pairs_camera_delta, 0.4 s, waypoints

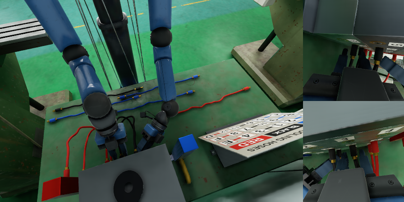R -118 200 508, 18 84 51, -96 27 -11, 29. L -46 216 575, -55 83 5, -52 -29 -81, 29. Base. Camera 667, -4 -50 -87

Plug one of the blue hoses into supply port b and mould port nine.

R: position x=-31 y=-69 z=+17 rotation rx=+0.1 ry=+13.1 rz=+19.8 | L: position x=+75 y=-91 z=+37 rotation rx=+14.1 ry=-3.6 rz=-22.7 | base forward=+0 left=+0 turn_left=+0.0
